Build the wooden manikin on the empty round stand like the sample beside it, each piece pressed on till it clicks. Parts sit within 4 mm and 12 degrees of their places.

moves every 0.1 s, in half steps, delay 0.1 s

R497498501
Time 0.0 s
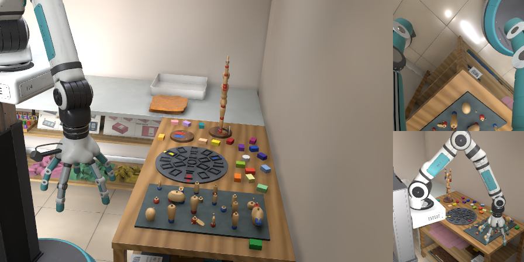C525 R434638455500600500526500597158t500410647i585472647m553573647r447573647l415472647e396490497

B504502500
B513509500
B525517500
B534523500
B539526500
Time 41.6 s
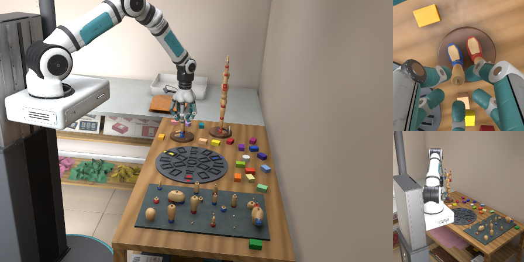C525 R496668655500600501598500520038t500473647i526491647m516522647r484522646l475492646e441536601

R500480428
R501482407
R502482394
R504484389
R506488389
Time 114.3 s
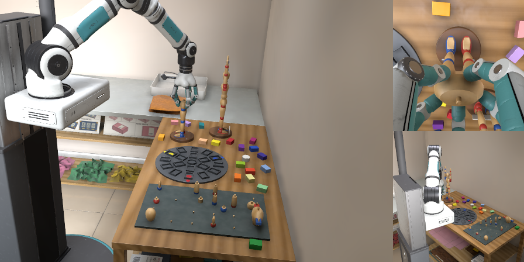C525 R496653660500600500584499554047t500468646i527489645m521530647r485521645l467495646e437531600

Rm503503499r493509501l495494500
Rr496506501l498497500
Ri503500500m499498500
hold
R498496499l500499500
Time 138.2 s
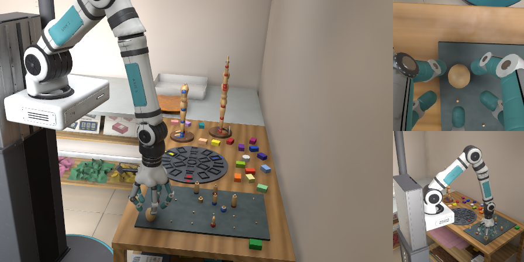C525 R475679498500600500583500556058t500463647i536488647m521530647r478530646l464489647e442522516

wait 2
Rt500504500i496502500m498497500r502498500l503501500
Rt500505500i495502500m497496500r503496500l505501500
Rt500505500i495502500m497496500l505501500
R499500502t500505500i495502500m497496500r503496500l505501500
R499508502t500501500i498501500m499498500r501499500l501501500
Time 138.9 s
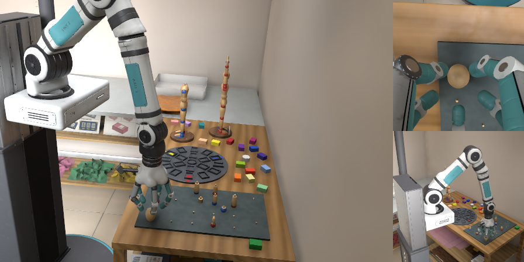C525 R475679498500600500583500556049t500468647i531490647m519527647r481527646l469489647e443522516

R498518499t500505498i493502497m496494498r504495498l506502498
R498524499t500501500i498500500m499499500r500499500l501501500
R498526499t500502499i497501499m499498499r501498499l503501499
R498522499t500505498i492503497m495493497r505493497l508503497
R498514499t500499501i501500501m501501501r500500501l500500501
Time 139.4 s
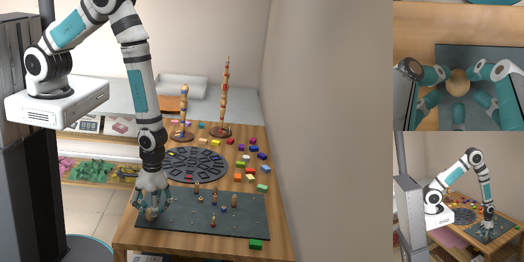C525 R475685498500600500583500556041t500472646i527491646m516523646r483523646l473491646e446527514

R498506499i503499501
Rm503504502
hold
hold
Rt500504500i497501500m498497500r502497500l504501500
Rt500508500i493502500m496494500r504494500l505502500
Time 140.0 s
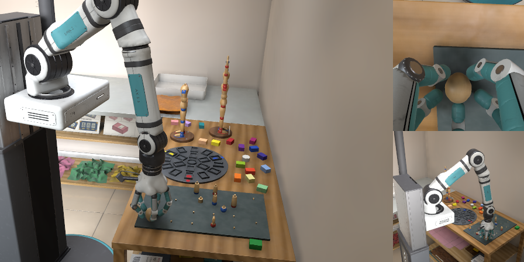C525 R475687498500600500583500556041t500471647i528491646m517523647r483523647l473491647e447527514

Rt500506500i490503500m497496500r504494500l505502500
Rt500506500i495501500m497495500r503496500l506502500
Rt500505500m497495500r503496500l506502500
Rt500504498i495501498m497496498r503496498l504501498
Rt500508495i488504494m493492494r507490494l510503494
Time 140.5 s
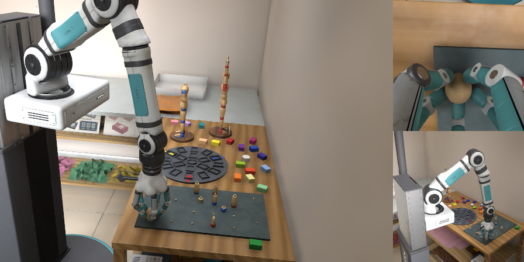C525 R475686498500600500583500556029t500478648i522493647m513518648r486518648l479493648e447527514

Rt500510494i484505492m491489492r509488492l513504492
R497492501t500509495i487504493m493490493r508489493l512504493
R497476501l511504494
R503466503
R509464508m493491494
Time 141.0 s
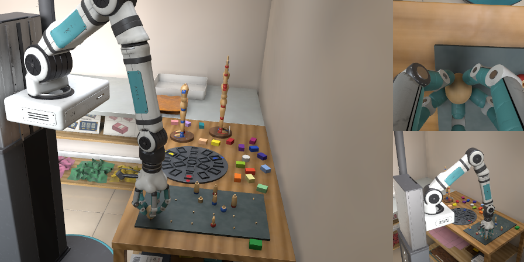C525 R475682499500600500583500556027t500478646i521493646m513517646r487518647l480493646e445524516

R526464520500498500500
R546462535
R565466547
R577474553
R581484554
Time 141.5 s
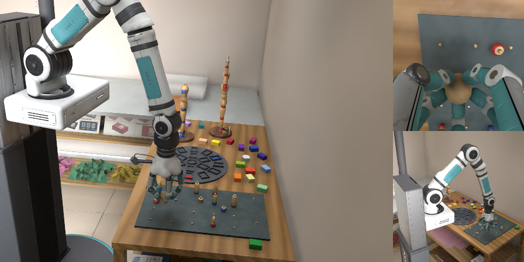C525 R490674509500600500583501556027t500478646i521494646m513517646r487518647l480493646e446521526

R583496555
R580504556501500498500t500509496i486504493m493490494r508489493
R577510553i487504494m494491495
R565512545
R550514537
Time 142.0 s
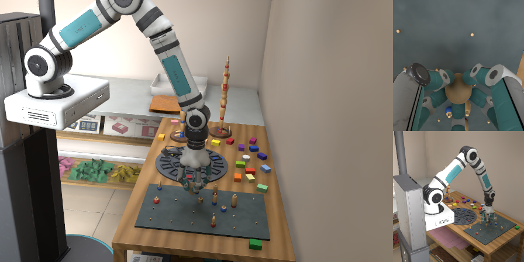C525 R511675523500600499583501556027t500478646i521493646m513517646r487517646l480493646e455528535

R530516526
R512518512i487504493l510504495
R502516501
R499506497
hold
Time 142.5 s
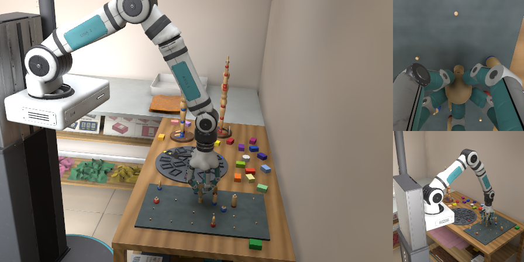C525 R516679527500600500583500556027t500478646i521493646m513517646r487518646l480493646e459533536

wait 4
R496498498
hold
hold
hold
R501502498
R503506499501500503500
R500508500
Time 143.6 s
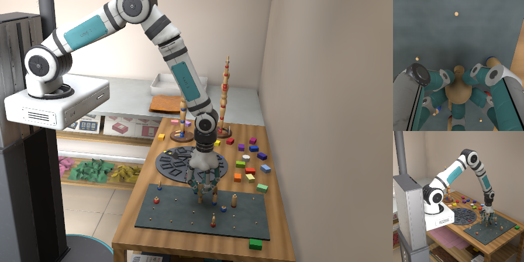C525 R516680527499600500583501556027t500478646i521493646m513517646r487518646l480493646e459534536

R500508500
R498510499
R498512499
R496514498
R494516499
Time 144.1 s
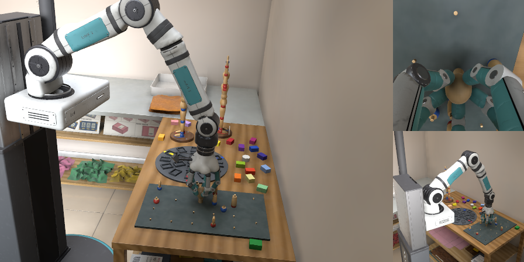C525 R516683527499600500583501556027t500478646i521493646m513517646r487517646l480493646e461536536

R494520499t500510495i485504492m492490494r509488492l512504494
R494522499t500511494i484505492m491488492r510487492l515505492
R494522499t500513494i482505491m490486491r511485491l516505491
R494520499
R496508498
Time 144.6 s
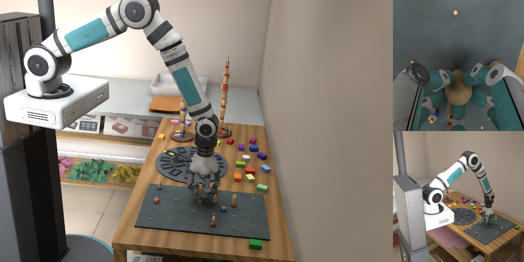C525 R516684527500600500583500556027t500479646i521493646m513517645r488517646l480493645e461536536

R498496499
R498488499
R498482499
R496478498t500509496i487504494m493491495r507490494l511504495
R496480498
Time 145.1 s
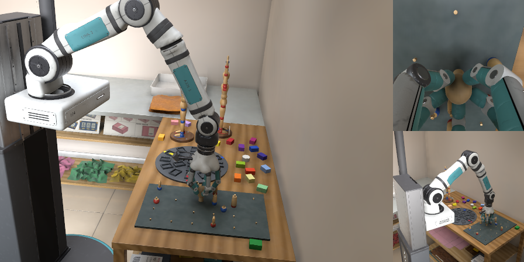C525 R516680527499600500583501556027t500478647i521493646m513517646r487518646l480493646e459534536

hold
R498494499l511504494
hold
hold
hold
R498482499
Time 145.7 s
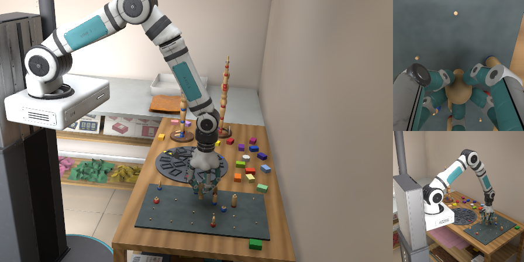C525 R516679527499600500583501556027t500478647i521494646m513517646r487518646l480493646e459533536

R497462501
R493440517
R490426533
R489420552
R487424566
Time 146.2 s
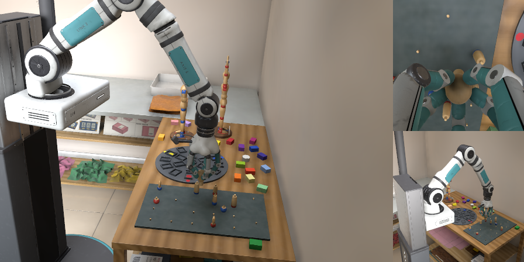C525 R515663534499600500583501556027t500478647i521494646m513517646r487518646l480493646e451522541

R485428576t500510495i485504492m491488493r509488493l513504493
R485432581t500511494i483505491m490487492r510487492l515505492
R484436582t500513494i482506490m489486491r511485491l517505491
R484440582t500513493
R487444586i482505490r511485490
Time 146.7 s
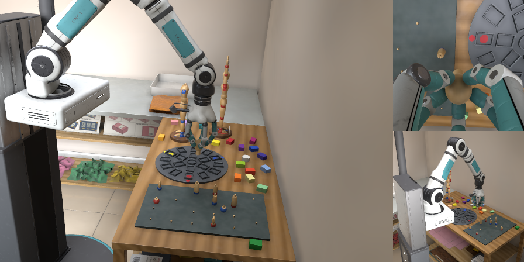C525 R511645556499600500583501556027t500479646i521494646m513517646r487518646l480493646e439511552

R486446588
R486448590t500510495i484504492m492488492r509487492l514505492
R487450592t500511494i483505491m490486491r510486491l515505491
R487452592t500510495i485504492m491488492r509487492l514505492
R487454592t500509495i486504493m493489493r508489493l512504493
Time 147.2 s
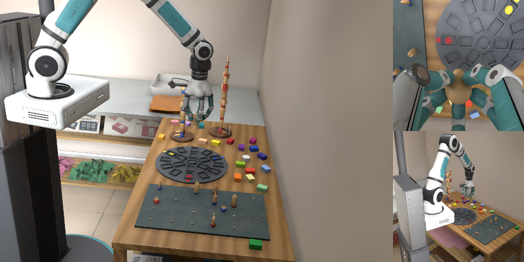C525 R508631584499600500583501556027t500479646i521494646m513517646r487518646l480493646e431506560

R486456594t500509496i487503494m493490494r508490494l511504494
R485458596i486504493r508489493l512504493
R483462595t500509496i487504494r508490494l511504494
R485464596
R484466598i486504493r508489494l512504494
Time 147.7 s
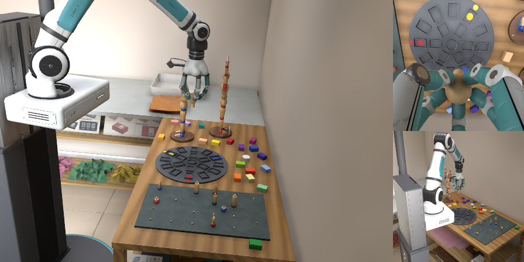C525 R504621608499600500583501556027t500478647i521493646m513517646r487518646l480493646e427506569

R484468598i487504493r507490494l511504494
R484470598
R483474600
R483478601
R481482601
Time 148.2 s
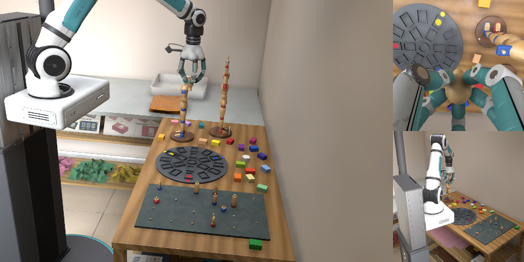C525 R500613639499600500583501556027t500478646i521493646m513517646r487517646l480493646e427510579

R481488596i486504493r508489493l512504494
R481494590i487504493l511504494
R485498576
R487504555r508490494
R491512531
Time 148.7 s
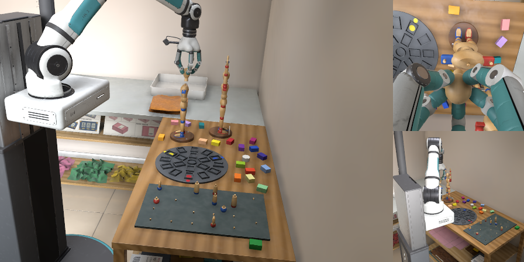C525 R497613659499600500583501556027t500478647i521493646m513517646r487517646l480493646e429517591

R495516511
R498510499
R497502497
hold
hold
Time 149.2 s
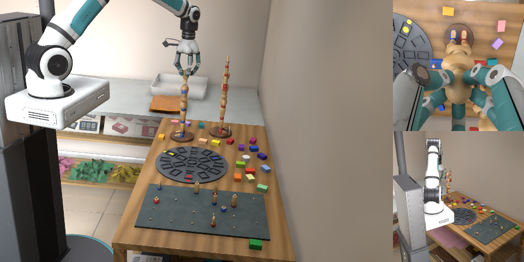C525 R496616660499600500583501556027t500478647i521493646m513517646r487517646l480493646e429518592

R496502498
R496506498
R496508498
R496508498
R498508499
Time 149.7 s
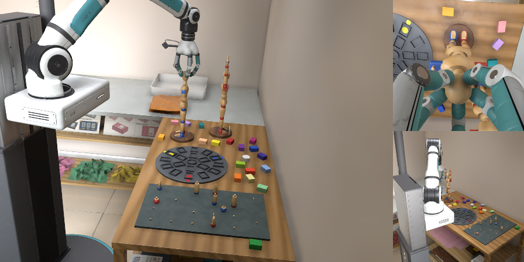C525 R496618661499600500583501556027t500478646i521493646m513517646r487517646l480493646e429518592

R498510499
R498514499
R497516497
R495520496t500510495i485504493m492489493r509488493l513505494
R497522497t500511494i483504491m491487492r510487491l514505492
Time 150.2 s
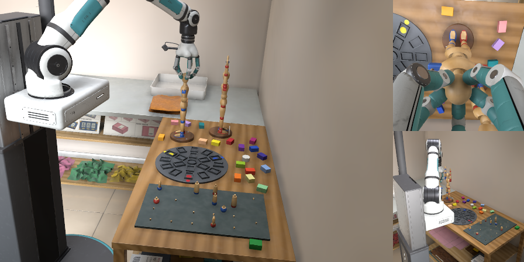C525 R496620661500600501583500556027t500478646i521493646m513517646r487517646l480493646e430519593

Rt500513493i482505490m490486491r510485490l516506491
R497520497t500513494i482506491r510486491
R497508497
R497496497
R498492499
R499490497
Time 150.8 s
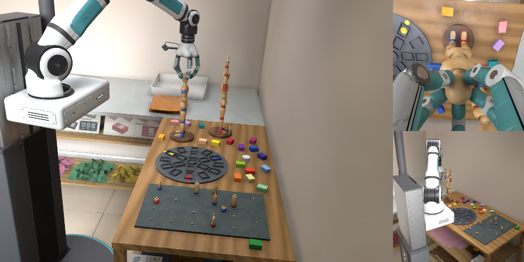C525 R496620661499600500583501556027t500478646i521494646m513517646r487517646l480493645e430519593

R497490497t500509496i487504494m493491495r507490495l511504495
Rt500510495i486504492m492489493r508488493l513504493
Rt500511494i484505491m491487492r510486491l515505492
Rt500513493i482505490m490486490r511485490l516505491
Rt500510495i486504493m492489493r508488493l512504494
Rt500503499i495501498m497496498r503496498l504501498
R498494499t500499500i501500500m500501500r499500500l499500500
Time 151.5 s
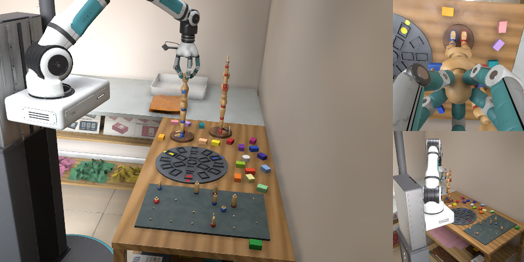C525 R496619661499600500583501556027t500478647i521494647m513517646r487518646l479493646e429519592

R498494499m500501500r499501500
R496492498t500499500i501500500m501501500l499500500
R496480498m501501500r499501500
R497466497t500497500i502499500m502502500r499502500l498499500
R499460493i503499500
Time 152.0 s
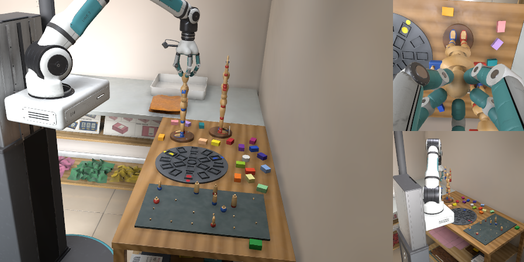C525 R496614660499600500583501556033t500475647i523493647m514520646r486520647l477492646e429518591

R501462487l498499500
R508472466500502500500i502499500m501501500r499501500l498500500
R516480442500504500500
R525490417500508500500i500499500
R528498403500510500500
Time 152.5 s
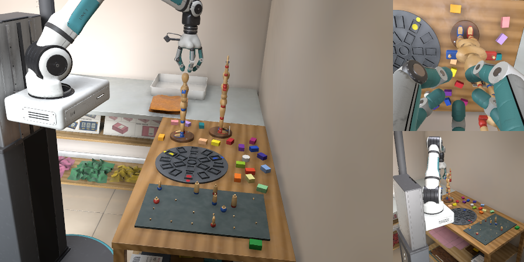C525 R500609646499600501585500553036t500474647i525492647m515521646r485521647l475492646e427513584

R531508398500514500500
R530514400498516499500
R529520402498516499500
R531526402500518500500
R531530402500518500500
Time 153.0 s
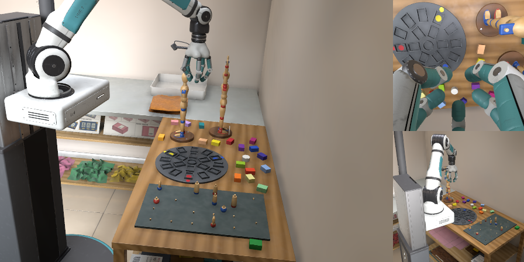C525 R510614619499600501592501539036t500474647i525492647m515521646r485521647l475492646e429509573

R530534404498516499500
R529536408498516499500
R529540408498518499500
R529542408498518499500
R528544410501518498500
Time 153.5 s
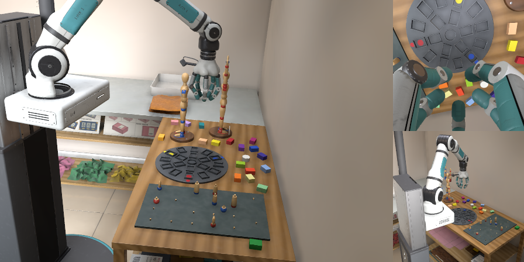C525 R518624596499600500597501525036t500474647i525492647m515521646r485521647l475492646e435510566

R527548412501518498500
R527548412498516499500
R529550412498516499500
R531550413498518499500
R528552414498518499500
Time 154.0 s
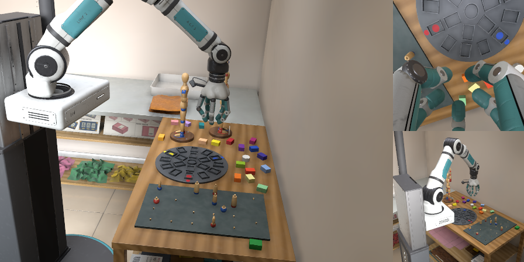C525 R526639572499600500600501509036t500474647i525492647m515521646r485521647l475492646e445516558

R528554414501516498500
R527554416501516498500
R527556416498518499500
R529556417498518499500
R528558419498516499500
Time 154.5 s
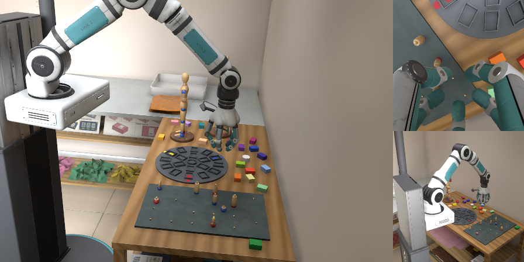C525 R534654549499600500600501492036t500474647i525492647m515521646r485521647l475492646e456527548

R530558419499516497500
R530558419501514498500
R529556423501510498500
R525552430498506499500
R519540445
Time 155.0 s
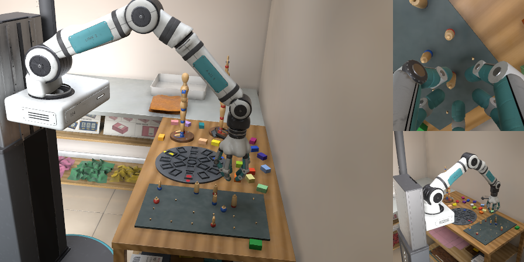C525 R543671528499600500598501481036t500474647i525492647m515521646r485521647l475492646e465543538

R515532461
R508526477
R501524492
R498512499
hold
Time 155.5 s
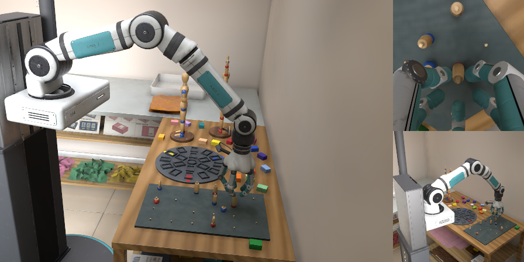C525 R545678523499600500598501481036t500474647i525492647m515521646r485521647l475492646e468550535

hold
R496498498501502498500t500502500i498501500m499499500r501499500l501500500
R496500498t500505500i495502500m497497500r503496500l504501500
R496508498t500504500
R498518499t500501499i498500499m500499500r501499499l500499500
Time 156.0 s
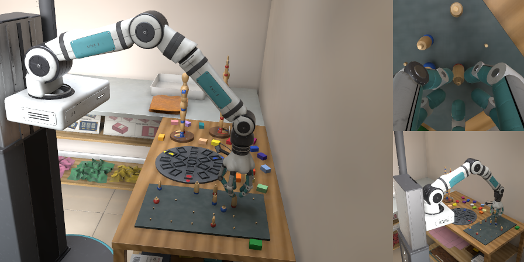C525 R545679523500600500598500480030t500478647i522493647m514519646r486519647l478493646e468550535

R498524499t500505498i493502497m497495498r504495497l505502498
R498524499t500501500i499500500m499499500r500499500l502501500
R498522499t500500501r500500501
R498514499
R498506499
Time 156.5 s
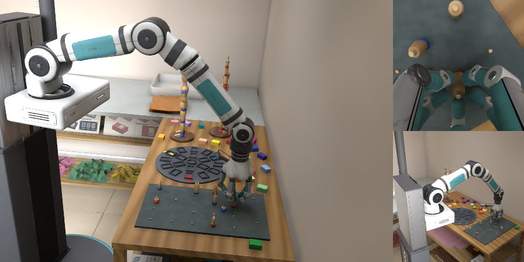C525 R545685523500600500598500480026t500479647i520493646m512517646r487517646l480494646e469555535

Ri501500500
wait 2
Rt500504500i497501500m499498500r502497500l502501500
Rt500507500i493502500m497495500r504495500l506502500
Rt500506500i490503500m495492500r506492500l509503500
Rt500506500i495502500m497496500r503496500l504501500
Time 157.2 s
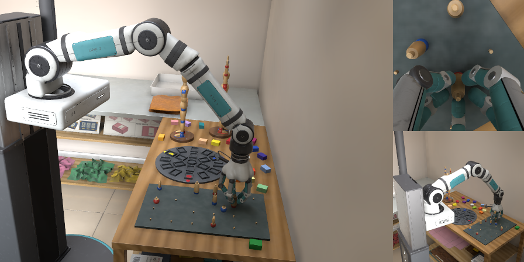C525 R545685523500600500598500480019t500483647i517495647m511515647r490514647l483495646e469555535

Rt500505500i495502500m497496500r503495500l505501500
Rt500503498i495502497m497497497r503496497l505501497
Rt500507494i488504492m493490493r508489492l512504493
Rt500512491i482506487m489485488r511484487l517506488
R498490499i482506488r511484488l517506489
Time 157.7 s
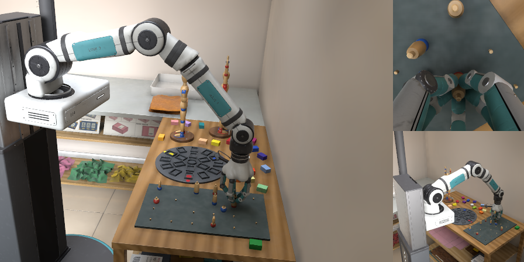C525 R545685523500600500598500480012t500486646i513496647m508511646r492511647l486496646e469555535

R498474499r511485489
R494462498
R488458493
R474452489502502501500
R456442486500504500500
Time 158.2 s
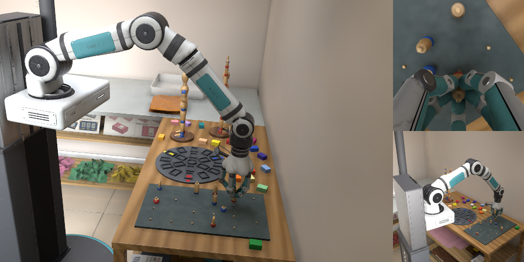C525 R544678522500600500598500480011t500487646i512496646m508511646r492511646l487496646e466547534

R435438485500506500500
R416446488500508500500
R404460491500510500500
R398476495500510500500
R396492499502510501500
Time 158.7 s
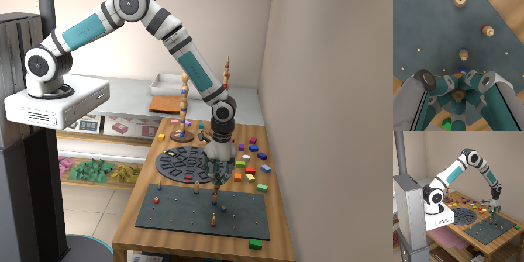C525 R523665519501600500596499473011t500487646i512496646m508511646r492511646l487496646e453525534

R396506503501510503500
R396516503499510502500
R397522506500510500500
R401526508500508500500
R405530507500508500500
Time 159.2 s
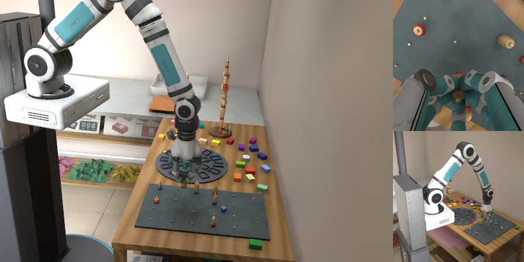C525 R495668521501600500593499464011t500487646i512496646m508511646r492511646l487496646e444517533

R418530508501506503500
R435526505
R457522503500502500500
R478522501
R491516501
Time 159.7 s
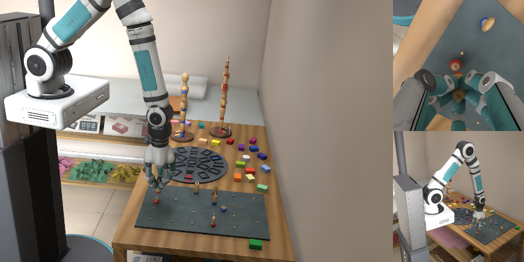C525 R478676522501600500592499460011t500487646i512496646m508511646r492511646l487496646e445518531

R498508499
hold
hold
hold
R498502499498500499500
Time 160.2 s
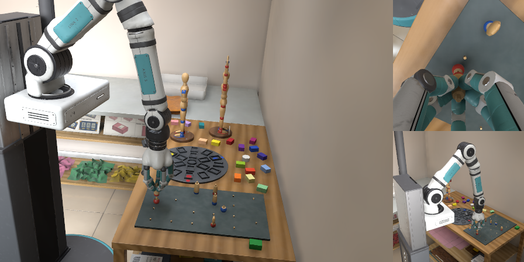C525 R477678522501600500592500460011t500487646i512496646m508511646r492511646l487496646e445519531

R498506499496500498500t500511494m490486490r511485488l517505489
R498510499
R498510499
R498510499
R498512499
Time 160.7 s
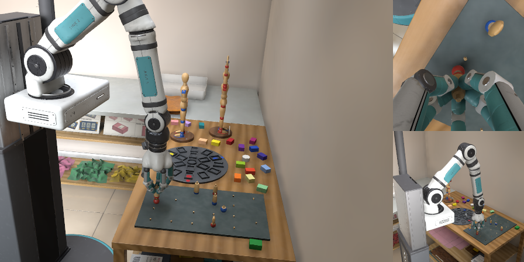C525 R478680522501600499592498460011t500486646i512496646m508511646r492511646l487496646e447521531

R496514498
R494516499
R493518501
R493522501
hold
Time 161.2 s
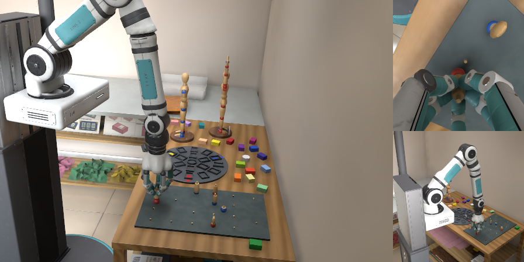C525 R477682522502600498592498460011t500487646i512496646m508511645r492511646l487496645e449522531

R494518499500500500500
R496508498
R498494499
R498488499
R498482499
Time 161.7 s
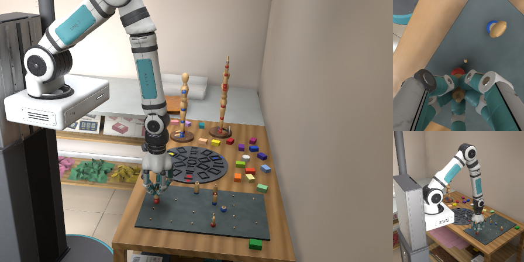C525 R478681522502600498592498460011t500486646i512495646m508511646r492511646l487496646e448521531

R498478499
R498480499
R498488499
hold
hold
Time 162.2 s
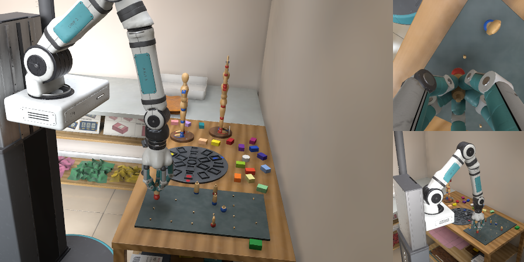C525 R478678522502600498592498460011t500486646i512495646m508511646r492511646l487496646e445518532

hold
R499486502
R501474507
R503464528
R509458550
R513450571
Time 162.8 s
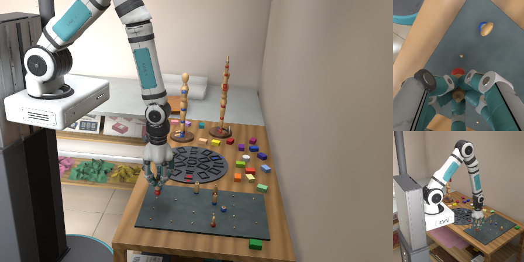C525 R479672527502600498592498460011t500486646i512495646m508511646r492511646l487496646e441513537

R514444584
R510440589
R507442590
R504442591
R504442593
